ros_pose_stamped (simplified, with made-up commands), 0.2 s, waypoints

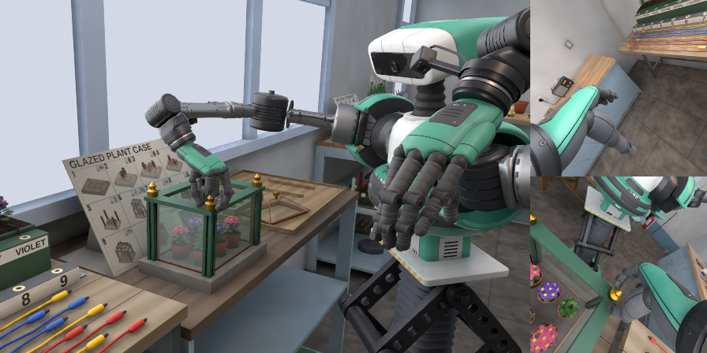R 481 -75 209, 0 0 -100, -88 47 0, 32, tips 15 23 124, 24 70 125, 6 71 125, -10 41 66, -21 39 60. L 299 485 372, 0 1 -100, -91 -42 0, 96, tips 15 12 123, 21 -106 124, 4 -106 125, -13 -107 122, -28 -104 102. Base. Camera 562 937 550, -19 -95 -26, -98 18 5
right_pose: {position: {x: 0.4805, y: -0.0754, z: 0.2090}, orientation: {x: 0.515, y: -0.857, z: -0.002, w: 0.001}}
right_gripper: {position: 0.0321}
right_thumb: {thumb_x: 0.0152, thumb_y: 0.0231, thumb_z: 0.1240}
right_index: {index_x: 0.0239, index_y: 0.0698, index_z: 0.1249}
right_middle: {middle_x: 0.0065, middle_y: 0.0707, middle_z: 0.1250}
right_ring: {ring_x: -0.0096, ring_y: 0.0407, ring_z: 0.0655}
right_little: {little_x: -0.0214, little_y: 0.0386, little_z: 0.0598}
left_pose: {position: {x: 0.2992, y: 0.4851, z: 0.3720}, orientation: {x: -0.842, y: 0.539, z: 0.003, w: 0.002}}
left_gripper: {position: 0.0960}
left_thumb: {thumb_x: 0.0151, thumb_y: 0.0120, thumb_z: 0.1231}
left_index: {index_x: 0.0211, index_y: -0.1057, index_z: 0.1242}
left_middle: {middle_x: 0.0040, middle_y: -0.1062, middle_z: 0.1253}
left_ring: {ring_x: -0.0125, ring_y: -0.1069, ring_z: 0.1215}
left_little: {little_x: -0.0281, little_y: -0.1044, little_z: 0.1022}
base: {forward: 0.0000, left: 0.0000, turn_left: 0.000}

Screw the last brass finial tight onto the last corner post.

right_pose: {position: {x: 0.4808, y: -0.0758, z: 0.2087}, orientation: {x: 0.513, y: -0.858, z: 0.001, w: 0.003}}
right_gripper: {position: 0.0301}
right_thumb: {thumb_x: 0.0151, thumb_y: 0.0252, thumb_z: 0.1240}
right_index: {index_x: 0.0239, index_y: 0.0683, index_z: 0.1249}
right_middle: {middle_x: 0.0065, middle_y: 0.0688, middle_z: 0.1250}
right_ring: {ring_x: -0.0096, ring_y: 0.0408, ring_z: 0.0651}
right_little: {little_x: -0.0209, little_y: 0.0386, little_z: 0.0590}
left_pose: {position: {x: 0.2994, y: 0.4848, z: 0.3722}, orientation: {x: -0.842, y: 0.539, z: 0.003, w: 0.002}}
base: {forward: 0.0002, left: 0.0000, turn_left: 0.000}
